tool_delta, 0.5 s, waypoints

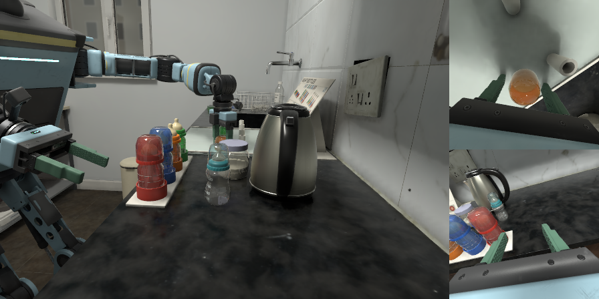R -236 170 457, 93 35 -8, -9 0 -100, 72. L -1 250 944, 2 100 -1, 54 -1 -84, 75. Base. Camera 276, 1 27 96, 100 -3 0

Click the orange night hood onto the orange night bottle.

R500501499501500500500 L500500500499500500470 B500500500
